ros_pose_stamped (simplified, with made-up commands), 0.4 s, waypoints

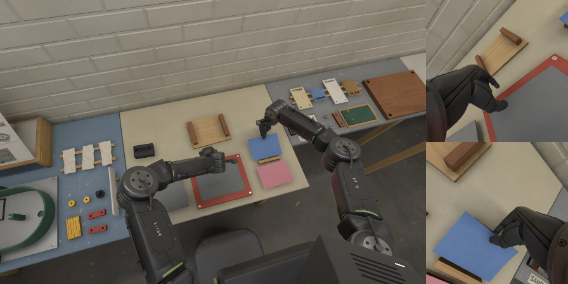R 578 -247 866, -57 2 -82, 82 -3 -57, 0, tips 13 31 105, 14 44 106, 5 37 62, -8 34 55, -18 33 50. L 511 32 892, -15 0 -99, -99 -3 15, 19, tips 13 -17 105, 13 -61 105, 5 -36 62, -8 -33 55, -18 -32 49. Base. Camera 205 153 1830, 38 -15 -91, -26 -96 5
right_pose: {position: {x: 0.5776, y: -0.2467, z: 0.8665}, orientation: {x: -0.685, y: -0.665, z: 0.207, w: 0.214}}
right_gripper: {position: 0.0000}
right_thumb: {thumb_x: 0.0125, thumb_y: 0.0309, thumb_z: 0.1050}
right_index: {index_x: 0.0138, index_y: 0.0441, index_z: 0.1057}
right_middle: {middle_x: 0.0054, middle_y: 0.0365, middle_z: 0.0622}
right_ring: {ring_x: -0.0084, ring_y: 0.0339, ring_z: 0.0552}
right_little: {little_x: -0.0182, little_y: 0.0330, little_z: 0.0498}
left_pose: {position: {x: 0.5105, y: 0.0320, z: 0.8924}, orientation: {x: 0.716, y: -0.694, z: -0.054, w: 0.050}}
left_gripper: {position: 0.0188}
left_thumb: {thumb_x: 0.0126, thumb_y: -0.0175, thumb_z: 0.1045}
left_index: {index_x: 0.0128, index_y: -0.0614, index_z: 0.1054}
left_middle: {middle_x: 0.0054, middle_y: -0.0365, middle_z: 0.0620}
left_ring: {ring_x: -0.0082, ring_y: -0.0335, ring_z: 0.0551}
left_little: {little_x: -0.0177, little_y: -0.0324, little_z: 0.0495}
base: {forward: 0.0000, left: 0.0000, turn_left: 0.000}

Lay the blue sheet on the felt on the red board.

right_pose: {position: {x: 0.5711, y: -0.2457, z: 0.8871}, orientation: {x: -0.686, y: -0.664, z: 0.207, w: 0.213}}
right_gripper: {position: 0.0001}
right_thumb: {thumb_x: 0.0127, thumb_y: 0.0392, thumb_z: 0.1035}
right_index: {index_x: 0.0148, index_y: 0.0381, index_z: 0.1037}
right_middle: {middle_x: 0.0050, middle_y: 0.0367, middle_z: 0.0625}
right_ring: {ring_x: -0.0086, ring_y: 0.0341, ring_z: 0.0553}
right_little: {little_x: -0.0174, little_y: 0.0325, little_z: 0.0501}
left_pose: {position: {x: 0.5159, y: 0.1344, z: 0.9183}, orientation: {x: 0.703, y: -0.691, z: -0.121, w: 0.118}}
left_thumb: {thumb_x: 0.0126, thumb_y: -0.0178, thumb_z: 0.1042}
left_index: {index_x: 0.0125, index_y: -0.0610, index_z: 0.1051}
left_middle: {middle_x: 0.0047, middle_y: -0.0366, middle_z: 0.0623}
left_little: {little_x: -0.0173, little_y: -0.0321, little_z: 0.0484}
base: {forward: 0.0001, left: -0.0001, turn_left: 0.000}
